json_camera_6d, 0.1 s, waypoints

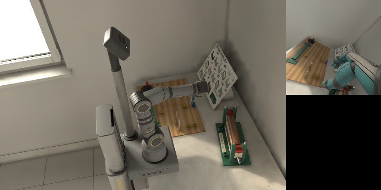R 276 23 1671, -10 70 71, 20 -68 70, 49, tips 13 8 105, 17 70 106, 3 70 105. Base. Camera 2283, -12 -73 -67
{"arm": {"position": [0.276, 0.023, 1.671], "rotation": [-0.975, -0.211, 0.072, 0.199, -0.681, 0.704], "gripper": 0.049, "thumb": [0.013, 0.008, 0.105], "index": [0.017, 0.070, 0.106], "middle": [0.003, 0.070, 0.105]}, "base": [0.000, 0.000, 0.000]}

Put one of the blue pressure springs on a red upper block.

{"arm": {"position": [0.214, 0.052, 1.722], "rotation": [-0.978, 0.045, -0.203, -0.183, -0.651, 0.737], "gripper": 0.049, "thumb": [0.012, 0.008, 0.105], "index": [0.017, 0.070, 0.106], "middle": [0.003, 0.070, 0.105]}, "base": [0.000, -0.001, -0.001]}
